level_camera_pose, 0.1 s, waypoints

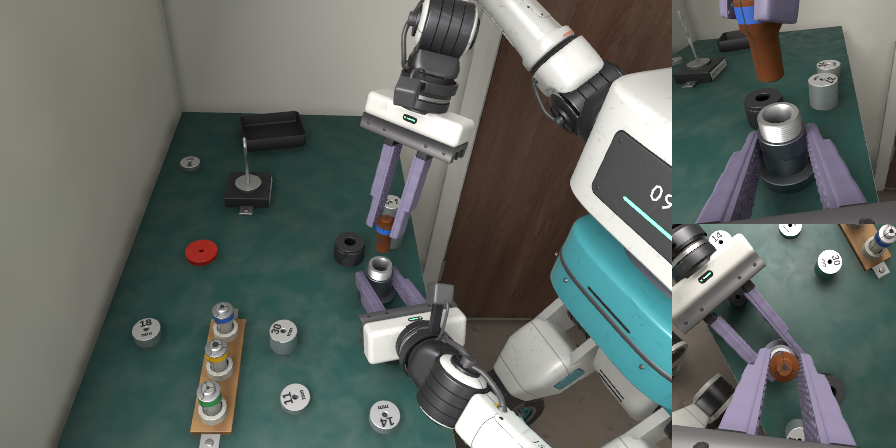R 89 479 529, -17 95 -24, -81 0 59, 27. L 88 598 532, -22 34 91, 97 0 24, 42. Base. Camera 1428, 3 67 74, 100 -4 0
R522620382483595476419500559027 L522650383478534591597500524042 B500500500

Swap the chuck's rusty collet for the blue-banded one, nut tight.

R522620383482596476419500559000 L522650383478534591597500523062 B501500500
